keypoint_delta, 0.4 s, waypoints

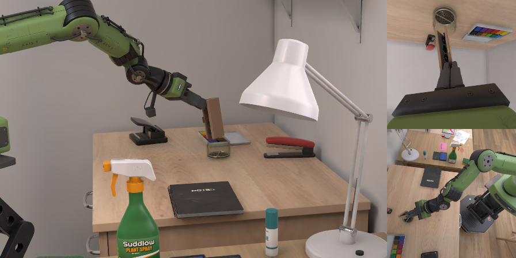R 11 356 1828, 77 52 37, -51 16 84, 6. Camera 518, -1 23 97, 100 3 0

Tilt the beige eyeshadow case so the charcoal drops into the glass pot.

R504497500496506501503502492
